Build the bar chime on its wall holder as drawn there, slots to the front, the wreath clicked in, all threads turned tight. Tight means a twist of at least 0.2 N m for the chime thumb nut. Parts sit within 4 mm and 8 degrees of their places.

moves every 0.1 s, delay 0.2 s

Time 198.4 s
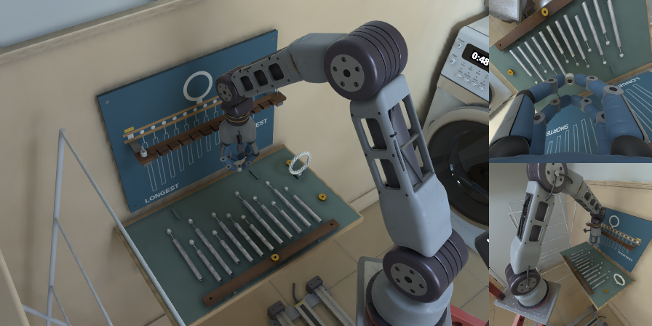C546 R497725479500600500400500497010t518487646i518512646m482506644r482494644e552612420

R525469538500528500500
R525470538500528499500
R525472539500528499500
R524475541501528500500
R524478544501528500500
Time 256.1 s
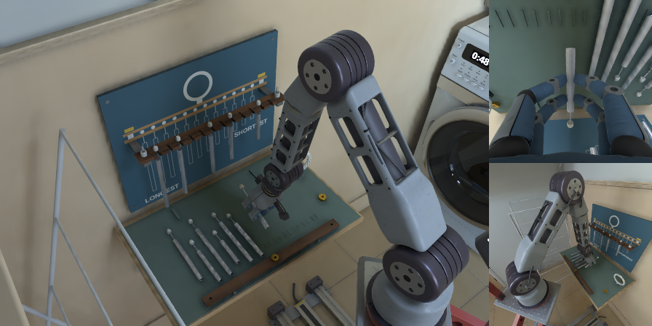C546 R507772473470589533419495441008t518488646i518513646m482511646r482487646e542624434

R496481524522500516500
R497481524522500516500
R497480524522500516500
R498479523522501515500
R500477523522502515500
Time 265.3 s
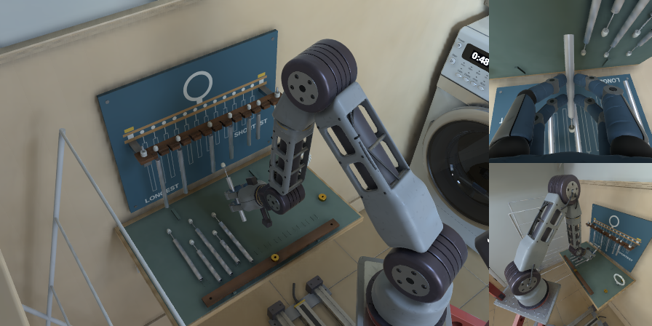C546 R492761475448560561420492440008t518488646i518512646m482512646r482488646e532629431

R494475518526502513500
R494472519525502513500
R494466521522503513500
R494462524518503512500
R496469520512503508500
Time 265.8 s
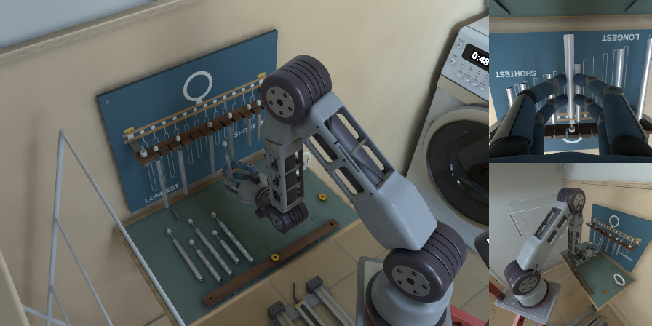C546 R489745485442515580419500441008t518488646i518512646m482512646r482488646e524641437

R497479513507502505500
R498490505
R499497502501500501500
hold
hold
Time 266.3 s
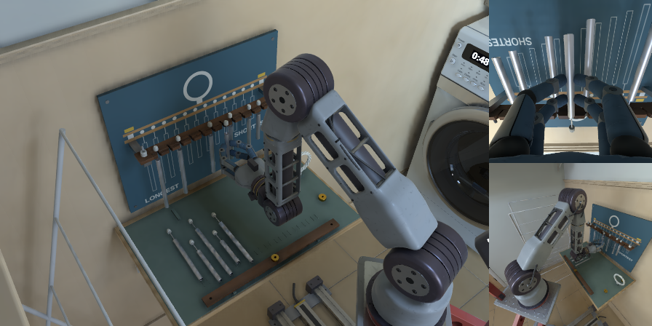C546 R488735492444500583417500444008t518488646i518512646m482512646r482488646e525640438

hold
R497501504
R494501508
R492501511
R492501512
R493503512
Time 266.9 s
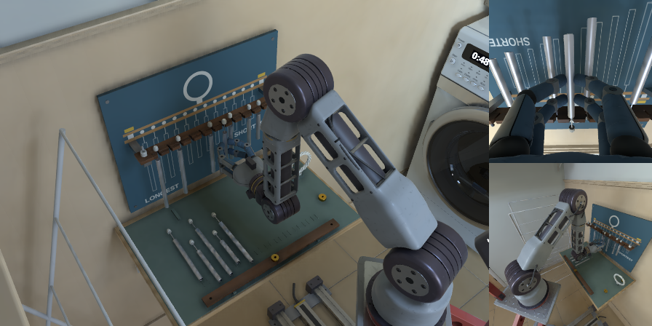C546 R486735494444500583417500444008t518488646i518512646m482512646r482488646e526640438

R494505509
R496506505
R499505502
R500503500
hold
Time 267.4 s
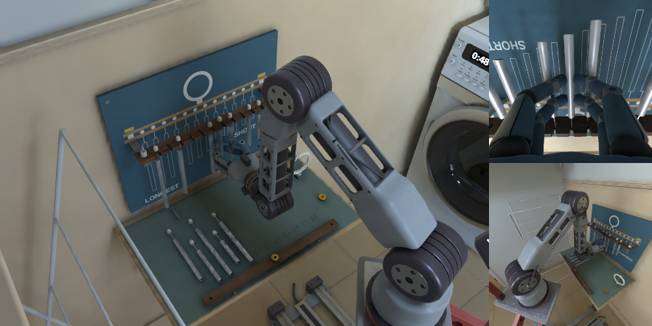C546 R483737498444500583417500444008t518488646i518512646m482512646r482488646e525643440

R500501500
hold
Rt500505498i500494497m500494498r500507497
Rt500502499i500498499m500498499r500502499
R501501499t500499500i500501500m500501500r500499500
R504501494
R508502487499500499500t500499500i500501500m500501500r500499500
R511506479494499497500t500499500i500501500r500499500
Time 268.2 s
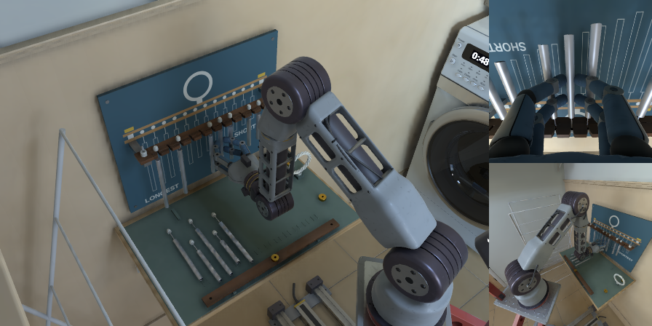C546 R483738498444500583417500444010t518487646i518513646m482513646r482487647e525643440

R512511474488498494500t500497500i500503500m500503500r500496500
R509515473481497491500t500497500i500503500m500503500
R505518476477497489500
R503520478475497489500
R503522478474497488500t500499500i500501500m500501500
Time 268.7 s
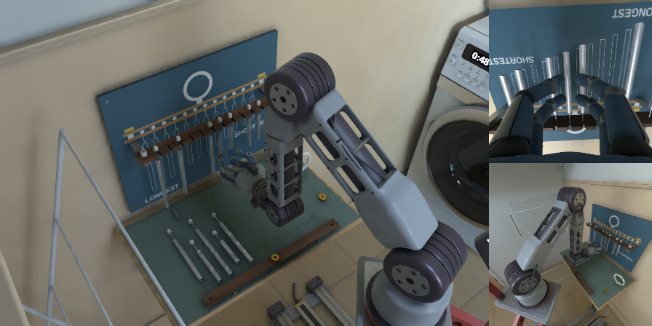C546 R488744486442523578419496441016t518484647i518516646m482516646r482484647e529633433

R503522478474498487500
R502523478475498486500
R501524479475498486500
R501525479476498485500
R501525480477498483500
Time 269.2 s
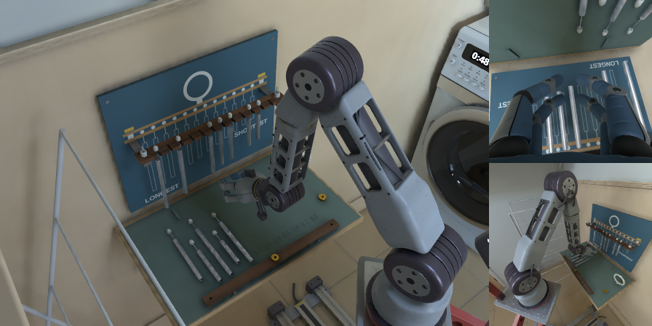C546 R490757474450566556419488442018t518483647i518517646m482517646r482483647e537622425

R500526480477498482500
R500526481478499481500
R500527482480499479500
R500527482482498479500
R500527484484498480500
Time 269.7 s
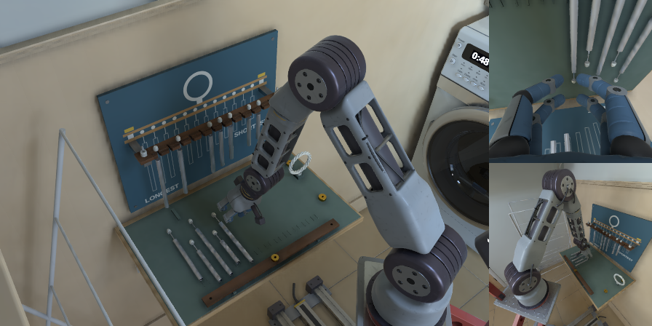C546 R491772462475594521417490445018t518483647i518517646m482517646r482483647e533626426

R500524488488498486500
R501519493493499492500
R501510497
R500504499499500499500
hold
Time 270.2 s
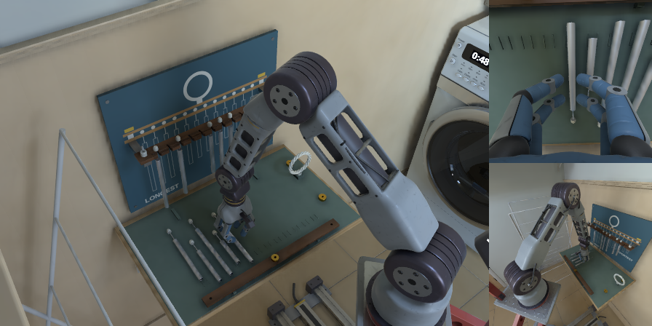C546 R492784455500600500417500444018t518483647i518517646m482517646r482483647e524635430

hold
hold
hold
hold
hold
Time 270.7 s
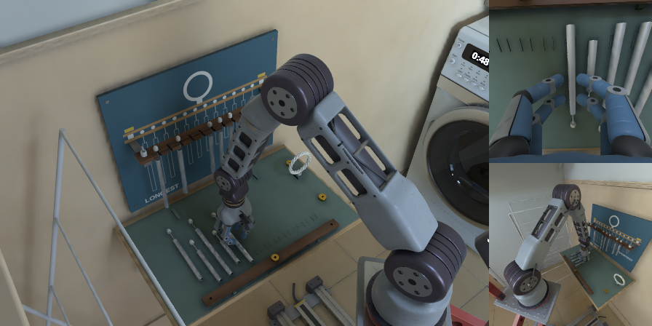C546 R492784455500600500417500444018t518483647i518517646m482517646r482483647e524636431

hold
hold
hold
hold
hold
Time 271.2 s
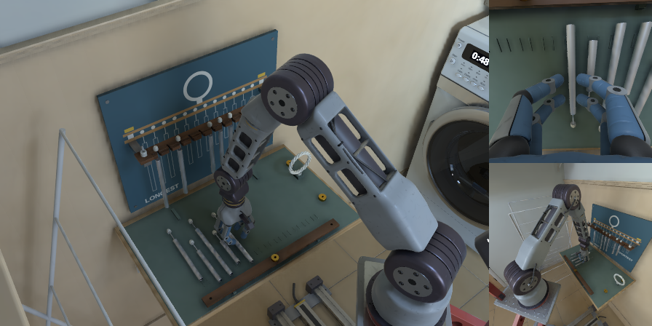C546 R492784455500600500417500444018t518483647i518517646m482517646r482483647e524636431

hold
R500504500
R499508500
R499512500
R499512500
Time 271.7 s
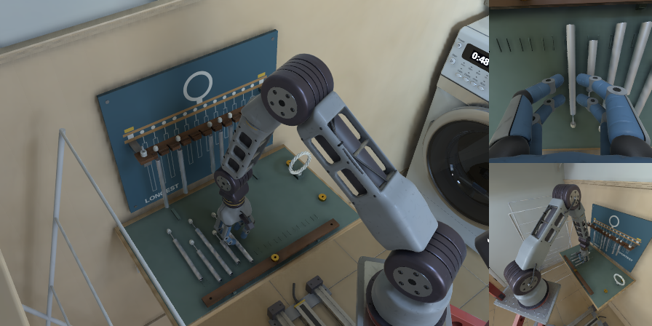C546 R492786455500600500417500444018t518483647i518517646m482517646r482483647e523637431

R500511501
R500507501
R500504500
hold
hold
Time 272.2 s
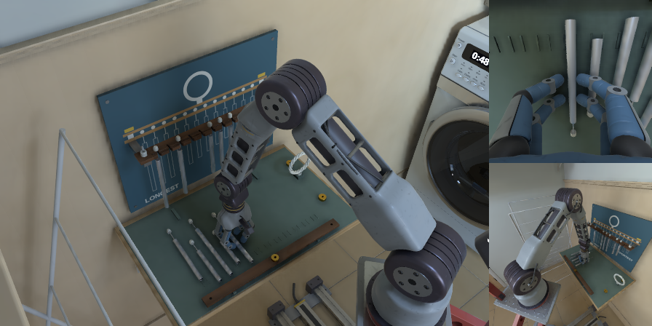C546 R492790455500600500417500444018t518483646i518517646m482517646r482483646e521640433

hold
hold
Rr500499501
Ri500501501
hold
